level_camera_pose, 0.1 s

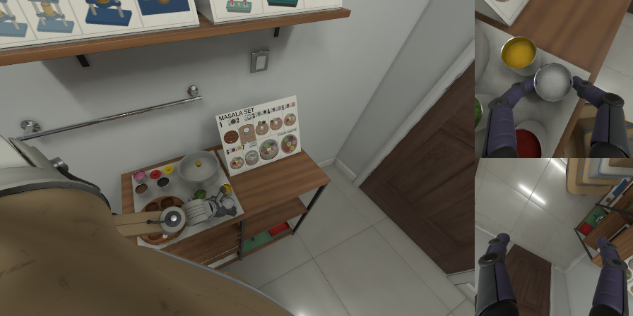R 491 290 -55, 0 100 0, -84 0 55, 126, tips 0 -74 146, 0 74 147. L -42 715 362, 37 78 51, 81 0 -59, 48, tips 0 32 146, 0 -32 146. Base. Head 33 49. Camera 758, 0 76 65, 100 0 0
R623573236500600500416500555126t500500500i500500500 L490679341537578551581500441048t500500500i500500500 B500500500 E500500

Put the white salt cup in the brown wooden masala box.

L490676340537578551581500441033t500485497i500521495
